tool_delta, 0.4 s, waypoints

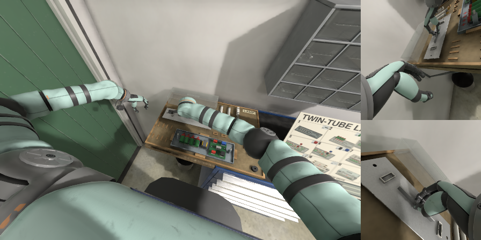R 44 549 450, 0 100 -1, 29 1 96, 0, tips 14 34 102, 21 45 104, 5 45 104. L -220 502 467, 1 100 0, -80 0 -60, 37, tips 13 -14 105, 20 -64 105, 6 -64 105. Base. Head 18 52. Camera 1561, 0 79 61, 100 0 0

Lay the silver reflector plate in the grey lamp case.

R493491452500500500500t505531480i495483491m499484491 L500500500500500500501t500500500i500500500m500500500 B500500500 E500500
